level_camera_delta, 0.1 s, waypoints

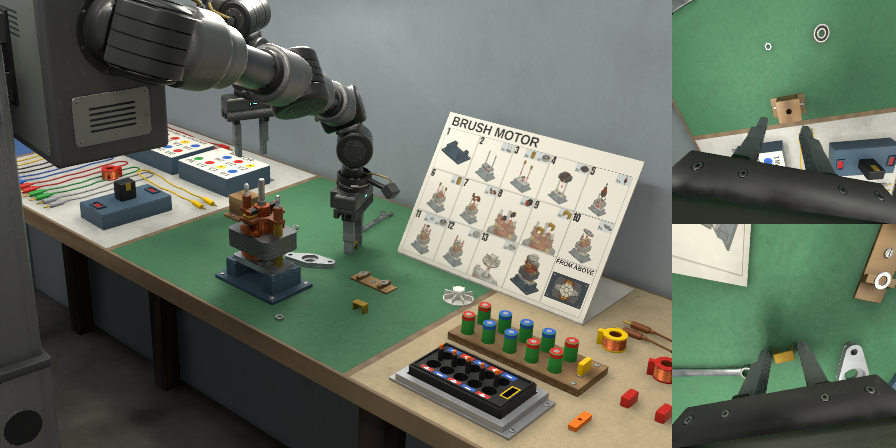R 44 782 1711, 0 100 0, -34 0 -94, 38. L -174 645 1891, 1 100 0, -92 1 -40, 45. Base. Camera 1678, 0 40 92, 100 -1 0

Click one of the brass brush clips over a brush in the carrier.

R500499500500500500480 L500500500500501500500 B500500500
